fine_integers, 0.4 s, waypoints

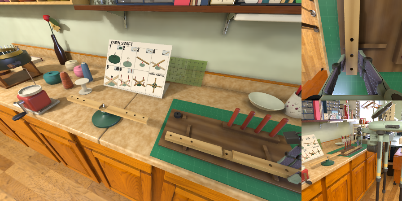R 556 -293 50, 0 1 -100, 100 0 0, 32. Base. Camera 237 33 446, 74 30 -61, 38 -93 0
55559,-29342,5021,-22195,-22194,-104,3190,0,0,0

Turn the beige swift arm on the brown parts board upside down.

53872,-28991,10424,-20989,-19999,-3371,2900,-2,0,-1
